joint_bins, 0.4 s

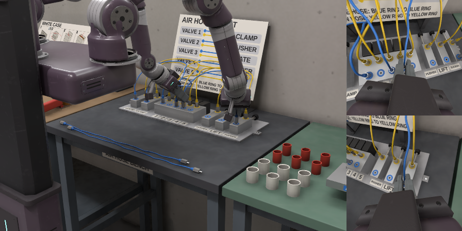R joints 21 50 56 56 -68 -34 25, 556 -252 87, 61 32 -72, 47 -89 0, 9. L joints -23 70 10 92 2 -36 -1, 561 -17 94, 65 -25 -71, -37 -93 0, 9. Torso joints 904. Base. Camera -731 -1020 621, 73 59 -34, 63 -78 -2

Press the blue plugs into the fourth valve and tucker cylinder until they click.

128 135 126 124 128 128 128 1 128 133 128 123 127 128 128 1 127 128 128 128
